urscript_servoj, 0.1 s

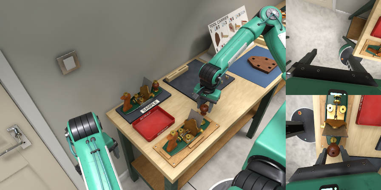R joints 126 21 -109 118 -61 72 -14, 423 -19 132, 0 0 -100, 98 19 0, 43. L joints 161 73 -138 98 110 -108 20, 463 528 260, 0 0 -100, 0 -100 0, 110. Torso joints 507. Base. Camera 90 627 894, 56 -46 -69, -69 -72 -9
servoj([2.2016, 0.3604, -1.8944, 2.0539, -1.0687, 1.2575, -0.2433]) # right
rq_move(154) # right
servoj([2.8159, 1.2718, -2.4171, 1.7109, 1.9220, -1.8935, 0.3525]) # left
rq_move(0) # left
set_torso([0.507])
set_base([0.000, 0.000, 0.0000])

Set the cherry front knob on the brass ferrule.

servoj([2.1959, 0.3588, -1.9003, 2.0604, -1.0831, 1.2454, -0.2354]) # right
rq_move(177) # right
set_base([0.000, 0.000, 0.0003])
